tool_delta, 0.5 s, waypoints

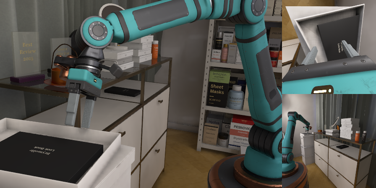R -143 243 643, -10 91 -39, -22 -41 -89, 81. Camera 416, 1 25 97, 100 -4 0

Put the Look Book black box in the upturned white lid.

R537483438500500500503
